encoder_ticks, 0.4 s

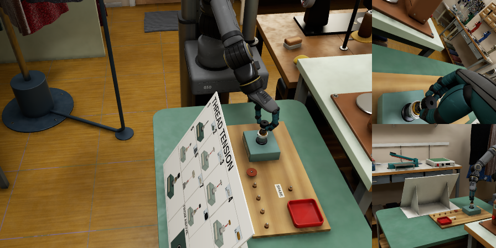R joints 40 21 44 108 19 29 -55, 511 70 120, -1 0 -100, 77 64 -1, 19, tips 12 21 105, 20 52 106, 6 53 106. Torso joints 492. Base. Camera 1277 -230 840, -74 7 -67, 11 99 -2
2500,2286,2551,3281,2259,2380,1421,19,12,21,105,20,52,106,6,53,106,492,0,0,2048

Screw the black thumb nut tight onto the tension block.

2021,2165,2130,3367,1804,2263,2359,2,14,39,99,19,44,103,5,47,102,491,0,0,2048
